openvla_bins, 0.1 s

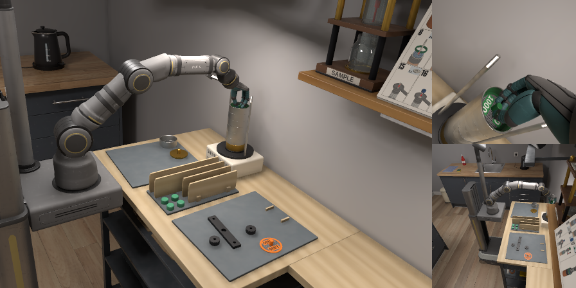R 92 -147 1577, 1 87 49, 83 -28 48, 8, tips 12 28 104, 21 50 105, 6 45 105. Base. Camera 1663, 8 -89 -44

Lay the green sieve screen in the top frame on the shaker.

128 123 126 128 128 128 69 128 124 128 128 132 128 128 133 127 128 128 128
